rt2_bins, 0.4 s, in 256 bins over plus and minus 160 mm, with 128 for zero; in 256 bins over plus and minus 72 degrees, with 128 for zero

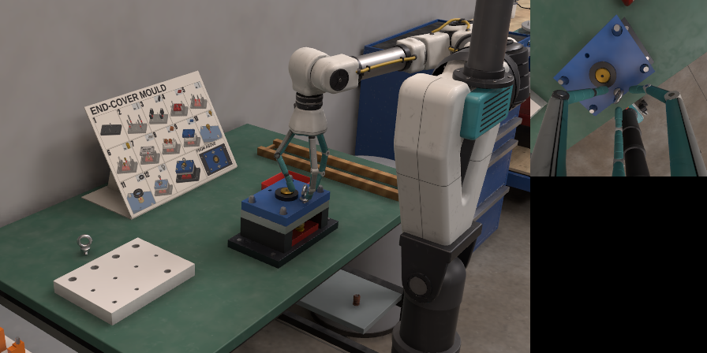R 434 -233 996, -1 0 -100, -93 -35 1, 46, tips 0 -29 199, 26 15 200, -25 15 199. Base. Camera -413 1047 1735, 55 -73 -42, -79 -61 3

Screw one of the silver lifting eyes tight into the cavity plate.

0 128 128 128 128 128 128 225 128 138 128 118 123 128 137 122 128 128 128 128
